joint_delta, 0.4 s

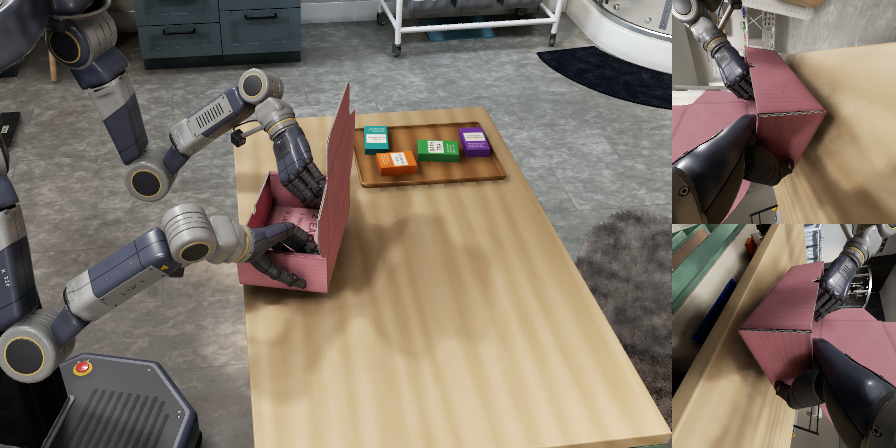R joints 40 32 -49 103 48 -69 -79, 557 -120 908, 70 -5 -71, 8 100 1, 5, tips 17 41 123, 20 61 125, 4 62 125, -13 63 122, -27 63 109. L joints -10 25 16 102 34 -88 -100, 553 110 910, 70 0 -71, 0 100 0, 4, tips 15 -38 124, 20 -57 125, 4 -58 125, -12 -58 121, -28 -88 110. Torso joints 533. Base. Camera 758 -1093 1783, -12 79 -61, 99 15 1

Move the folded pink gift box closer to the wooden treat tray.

R502498501502501499500495t501516493i500492497m500494497r500498500l499499500 L499498500503499501502496t502482493i500511496m501507497r501503499l500499500 B536582438
